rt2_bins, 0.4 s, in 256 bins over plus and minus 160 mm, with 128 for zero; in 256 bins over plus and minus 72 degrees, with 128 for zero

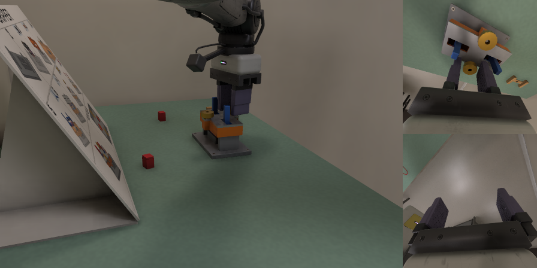R 446 68 321, -4 14 -99, 88 -46 -10, 94. L 506 369 80, 0 0 -100, 98 22 0, 32. Base. Camera -124 658 264, 89 -31 -33, -33 -94 1

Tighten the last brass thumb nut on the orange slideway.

0 128 128 128 128 128 128 0 128 128 128 128 128 129 254 128 128 128
